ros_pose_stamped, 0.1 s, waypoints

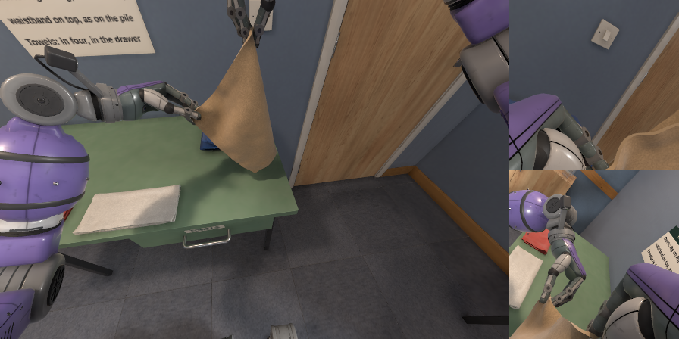R 550 -60 1176, 16 5 -99, 24 97 9, 0, tips 16 38 126, 19 51 126, 4 49 126, -12 47 122. L 543 66 1046, -15 -88 -46, -99 16 0, 0, tips 15 -37 126, 21 -52 126, 5 -51 127, -13 -47 122. Base. Head -9 49. Camera 181 -12 1246, 65 -10 -75, -15 -99 0
right_pose: {position: {x: 0.5499, y: -0.0598, z: 1.1764}, orientation: {x: 0.123, y: 0.989, z: 0.036, w: 0.079}}
right_gripper: {position: 0.0000}
right_thumb: {thumb_x: 0.0158, thumb_y: 0.0380, thumb_z: 0.1259}
right_index: {index_x: 0.0191, index_y: 0.0513, index_z: 0.1258}
right_middle: {middle_x: 0.0042, middle_y: 0.0489, middle_z: 0.1257}
right_ring: {ring_x: -0.0124, ring_y: 0.0470, ring_z: 0.1219}
left_pose: {position: {x: 0.5429, y: 0.0659, z: 1.0463}, orientation: {x: 0.553, y: -0.651, z: 0.336, w: 0.398}}
left_gripper: {position: 0.0000}
left_thumb: {thumb_x: 0.0151, thumb_y: -0.0370, thumb_z: 0.1256}
left_index: {index_x: 0.0214, index_y: -0.0522, index_z: 0.1258}
left_middle: {middle_x: 0.0049, middle_y: -0.0506, middle_z: 0.1271}
left_ring: {ring_x: -0.0127, ring_y: -0.0465, ring_z: 0.1217}
base: {forward: 0.0000, left: 0.0000, turn_left: 0.000}
head: {pan: -0.152, tilt: 0.851}

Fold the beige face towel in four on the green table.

right_pose: {position: {x: 0.5445, y: -0.0691, z: 1.1664}, orientation: {x: 0.255, y: 0.965, z: 0.031, w: 0.058}}
right_thumb: {thumb_x: 0.0172, thumb_y: 0.0615, thumb_z: 0.1172}
right_index: {index_x: 0.0197, index_y: 0.0396, index_z: 0.1215}
right_middle: {middle_x: 0.0046, middle_y: 0.0434, middle_z: 0.1229}
right_ring: {ring_x: -0.0125, ring_y: 0.0469, ring_z: 0.1219}
left_pose: {position: {x: 0.5382, y: 0.0747, z: 1.0583}, orientation: {x: 0.585, y: -0.665, z: 0.306, w: 0.349}}
left_thumb: {thumb_x: 0.0168, thumb_y: -0.0593, thumb_z: 0.1173}
left_index: {index_x: 0.0202, index_y: -0.0413, index_z: 0.1214}
left_middle: {middle_x: 0.0048, middle_y: -0.0418, middle_z: 0.1225}
left_ring: {ring_x: -0.0126, ring_y: -0.0472, ring_z: 0.1217}
base: {forward: -0.0001, left: -0.0002, turn_left: 0.000}
head: {pan: -0.165, tilt: 0.851}
